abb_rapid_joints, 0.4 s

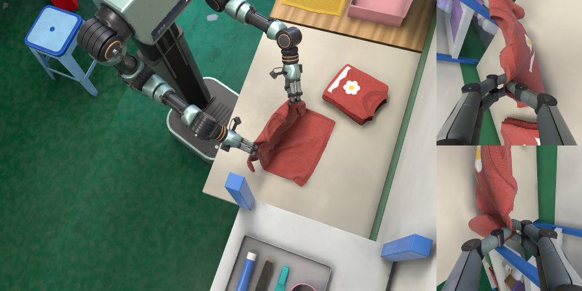R joints -11 -7 105 12 -55 -20, 505 -148 209, 63 25 -74, 73 13 67, 0, tips 0 -4 142, 12 7 144, -12 7 145. L joints -4 -2 97 35 -64 -37, 504 100 208, 47 -54 -70, -69 26 -67, 0, tips 0 4 142, 12 -8 145, -12 -6 144. Torso joints 938. Base. Camera 873 -413 1695, -31 13 -94, 76 63 -16
T_ROB_R: MoveAbsJ [-10.9,-6.9,105.1,12.2,-55.3,-20.4], vmax, fine, tool0;
T_ROB_R: g_MoveTo 0.0;
T_ROB_R: Set_thumb [0.0,-4.0,141.9];
T_ROB_R: Set_index [11.5,7.5,144.4];
T_ROB_R: Set_middle [-11.5,7.5,144.6];
T_ROB_L: MoveAbsJ [-4.3,-2.0,97.3,35.2,-64.4,-36.5], vmax, fine, tool0;
T_ROB_L: g_MoveTo 0.0;
T_ROB_L: Set_thumb [0.0,4.5,142.0];
T_ROB_L: Set_index [11.5,-7.8,145.1];
T_ROB_L: Set_middle [-11.5,-5.6,144.4];
Set_torso [937.8];
Set_base [0.0,0.0,0.0];

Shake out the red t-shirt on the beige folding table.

T_ROB_R: MoveAbsJ [2.8,-7.8,104.7,7.8,-67.7,-16.5], vmax, fine, tool0;
T_ROB_R: Set_thumb [0.0,11.9,132.6];
T_ROB_R: Set_index [11.5,-6.0,138.0];
T_ROB_R: Set_middle [-11.5,-7.3,137.6];
T_ROB_L: MoveAbsJ [10.5,-0.8,94.0,35.2,-75.5,-31.7], vmax, fine, tool0;
T_ROB_L: g_MoveTo 0.4;
T_ROB_L: Set_thumb [0.0,-11.3,132.9];
T_ROB_L: Set_index [11.5,7.8,137.7];
T_ROB_L: Set_middle [-11.5,7.4,138.2];
